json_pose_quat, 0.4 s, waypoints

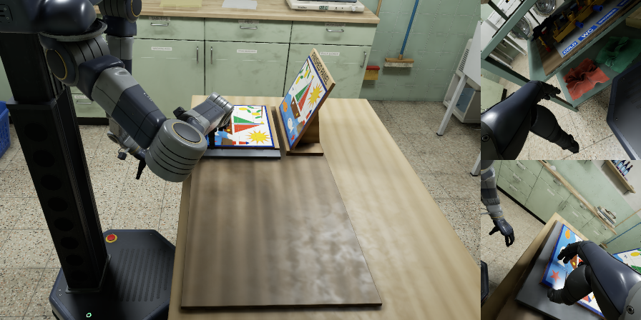R 356 34 875, 1 19 -98, 0 98 19, 62, tips 15 9 124, 24 86 125, 6 86 125, -10 40 66, -21 39 59. L 104 290 506, 0 0 -100, -100 0 0, 96, tips 15 12 123, 21 -106 124, 4 -106 125, -13 -107 122, -28 -104 102. Base. Camera 363 -1002 1541, 7 81 -59, 100 -5 5
{"right": {"position": [0.356, 0.034, 0.875], "rotation": [0.003, 0.003, 0.995, 0.096], "gripper": 0.062, "thumb": [0.015, 0.009, 0.124], "index": [0.024, 0.086, 0.125], "middle": [0.006, 0.086, 0.125], "ring": [-0.010, 0.040, 0.066], "little": [-0.021, 0.039, 0.059]}, "left": {"position": [0.104, 0.290, 0.506], "rotation": [0.001, 0.707, -0.707, -0.001], "gripper": 0.096, "thumb": [0.015, 0.012, 0.123], "index": [0.021, -0.106, 0.124], "middle": [0.004, -0.106, 0.125], "ring": [-0.013, -0.107, 0.122], "little": [-0.028, -0.104, 0.102]}, "base": [0.000, 0.000, 0.000]}

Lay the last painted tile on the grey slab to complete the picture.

{"right": {"position": [0.356, 0.003, 0.915], "rotation": [0.004, 0.153, 0.987, 0.040], "gripper": 0.083, "thumb": [0.015, -0.002, 0.124], "index": [0.024, 0.096, 0.125], "middle": [0.006, 0.096, 0.125], "ring": [-0.010, 0.041, 0.066]}, "left": {"position": [0.105, 0.290, 0.506]}}
